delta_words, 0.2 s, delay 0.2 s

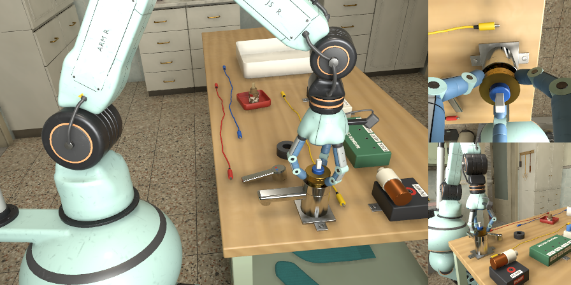R 183 455 577, 0 100 0, -50 0 -87, 43, tips 0 -29 145, 26 15 146, -26 15 146. Base. Camera 562, -4 54 84, 100 7 0

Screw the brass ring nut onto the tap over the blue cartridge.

R left 1 near 1 cw 49 close 15t500517493i475490489m523487489 B500500500
